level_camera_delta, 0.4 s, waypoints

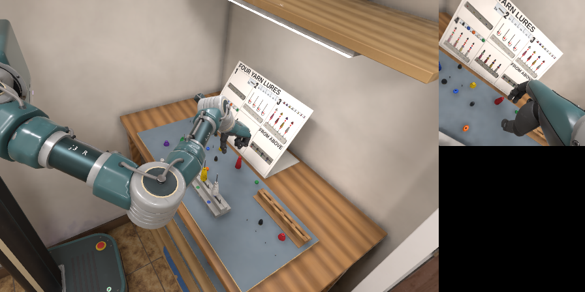R 100 607 692, -1 100 0, 82 1 58, 43, tips 15 18 125, 24 76 126, 7 76 125, -10 40 66, -21 39 59. Camera 750, 6 66 75, 100 -10 0

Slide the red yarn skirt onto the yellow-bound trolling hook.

R543557536499503498501t500500500r500500500l500500500
